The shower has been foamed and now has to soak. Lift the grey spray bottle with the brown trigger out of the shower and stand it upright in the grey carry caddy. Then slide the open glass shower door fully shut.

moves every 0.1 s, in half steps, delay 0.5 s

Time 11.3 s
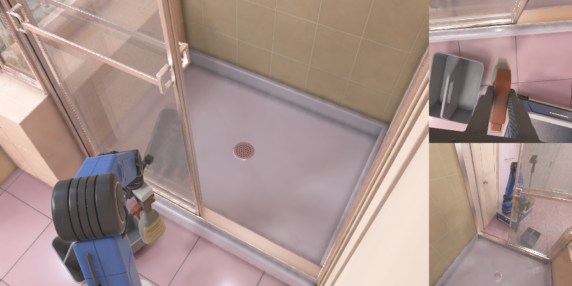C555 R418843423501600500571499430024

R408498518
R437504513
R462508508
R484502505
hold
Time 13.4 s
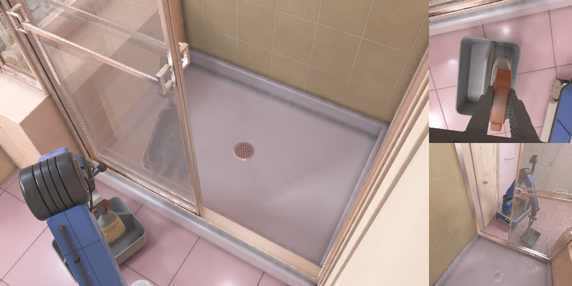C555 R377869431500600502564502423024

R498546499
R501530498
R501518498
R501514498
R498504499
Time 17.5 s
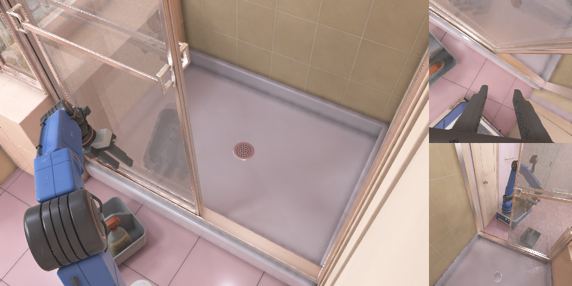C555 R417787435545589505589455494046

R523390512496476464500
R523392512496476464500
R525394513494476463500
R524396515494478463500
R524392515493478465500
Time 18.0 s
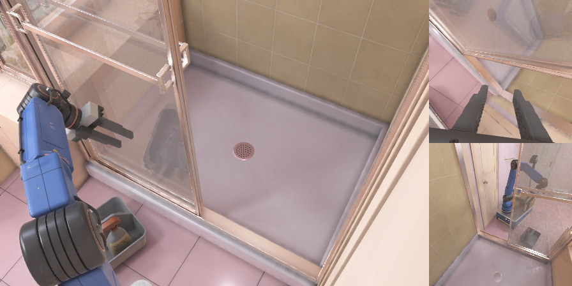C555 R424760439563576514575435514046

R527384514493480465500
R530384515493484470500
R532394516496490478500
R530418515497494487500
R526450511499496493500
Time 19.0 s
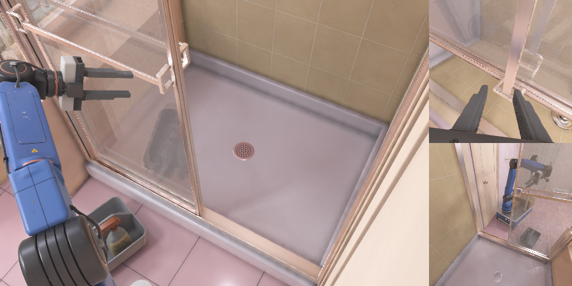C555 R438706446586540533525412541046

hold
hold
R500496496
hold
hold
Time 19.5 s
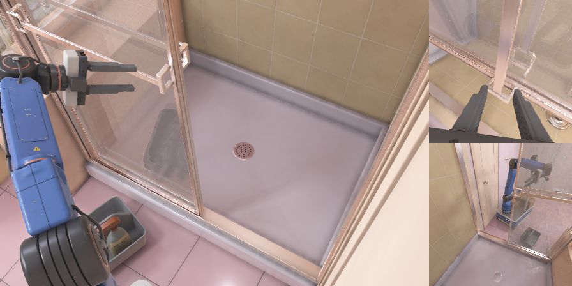C555 R440705447586539533524412541046

hold
R514506503
R531516509
R549526518
R558528523
R555524519
R543516513
R521506506
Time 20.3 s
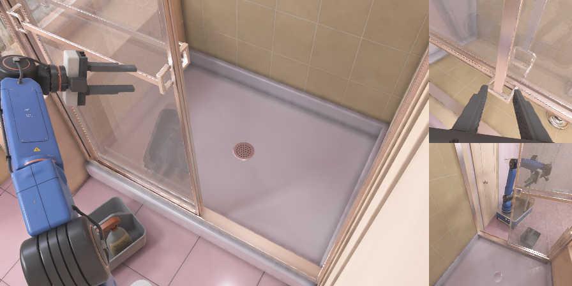C555 R442706448586539533524412541046

hold
hold
R499496497500500500460
R499496497500500500460
R499496497500500500460
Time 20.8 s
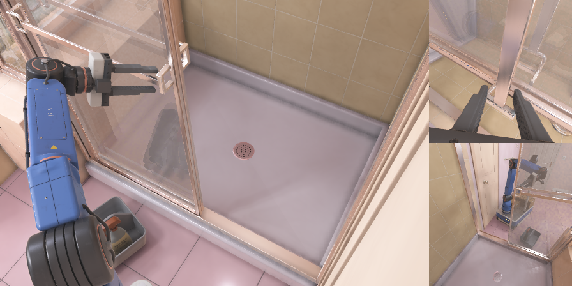C555 R454712452586539533524412541046

R499496497500500500460
hold
hold
hold
R509498491
R522498484
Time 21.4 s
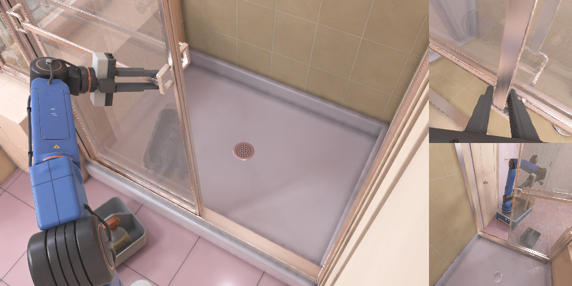C555 R455712453586539533524412541023

R544498471
R567498458
R593498442
R608498434
R617498429
R615498429501504498500
R615498429
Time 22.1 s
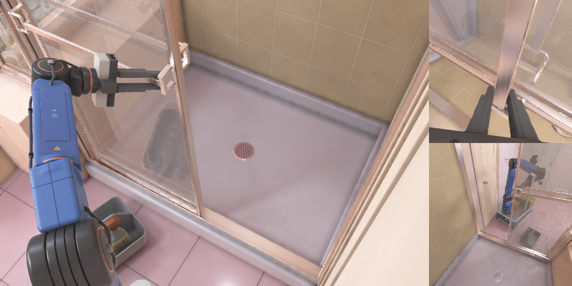C555 R457712451586539534524412541024

R615498429
R618498428
R618498428
R618498428
R617498429
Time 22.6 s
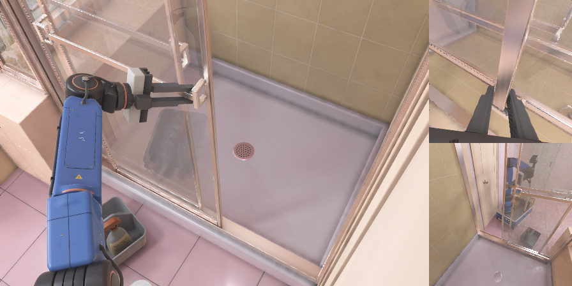C555 R481712437585539535524412541024

R615498429
R615498429
R618498428
R618496428
R618496428
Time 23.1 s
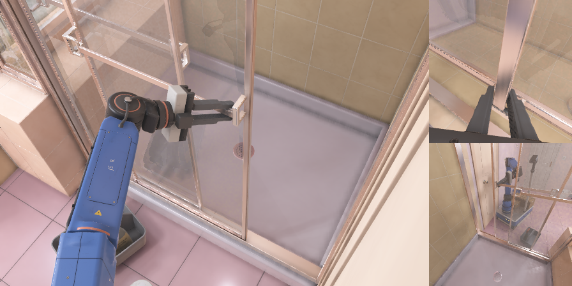C555 R509712420585539535524412541024

R615496429
R615496429
R615496429
R614496430
R608496434
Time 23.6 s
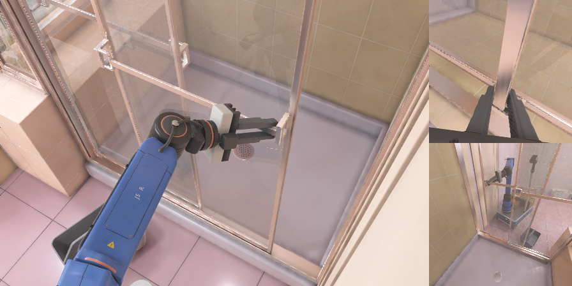C555 R535712405585540535524412541024

R592496444
R576496453
R557496464
R547496470
R540496475
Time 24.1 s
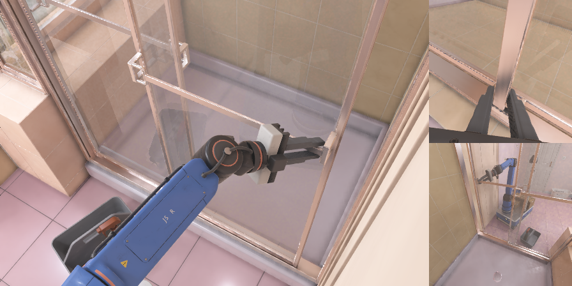C555 R560712390585540536524412541024

R537496476
R528496481
hold
hold
hold
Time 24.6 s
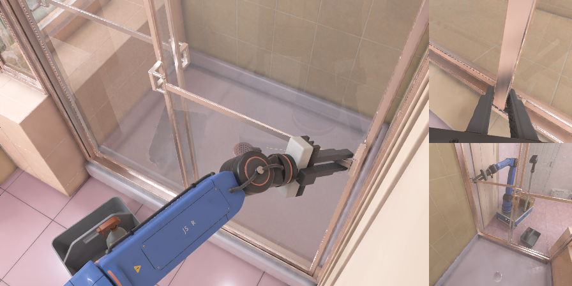C555 R572712383585540535524412541024

R506496492
R501496494499504497514
hold
R501496494
hold
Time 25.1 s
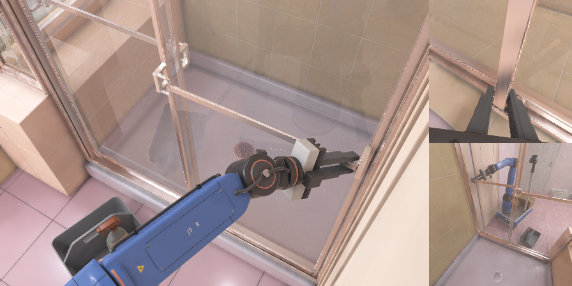C555 R574712382585539535524412541024

R497494496
R486492497
R468486497500502500513
R444478491
R428470483500500500524
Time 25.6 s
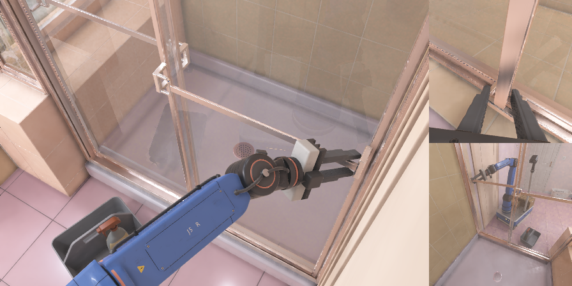C555 R574713382586539534524412541038

R415462472
R414460470
R423464470
R438470477
R457478483
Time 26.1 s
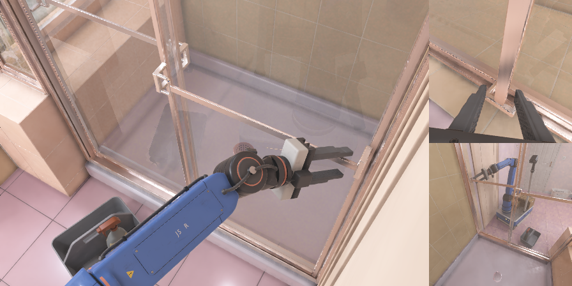C555 R566710380586539533524412540065

R471484490
R485492495
hold
hold
hold
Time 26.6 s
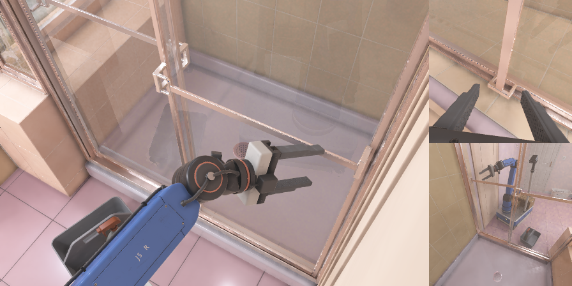C555 R547701374586538533524412540075

hold
R497496501
R496496503
hold
hold
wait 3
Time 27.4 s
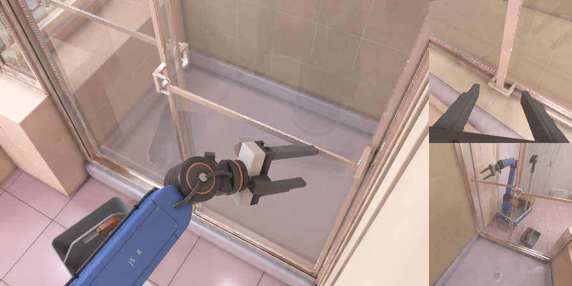C555 R546701373586539533524412540075

hold
hold
hold
hold
hold
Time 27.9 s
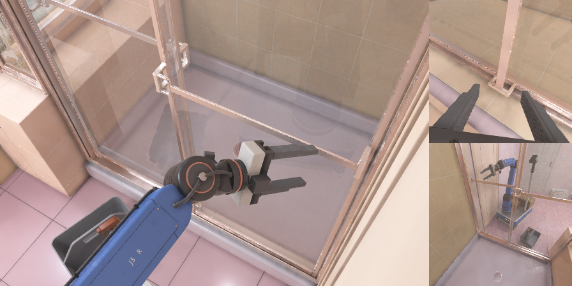C555 R545701373586539533524412540075

hold
hold
hold
hold
hold
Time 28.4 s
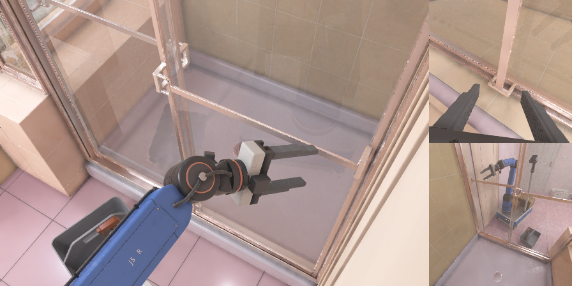C555 R545701373586539533524412540075

done
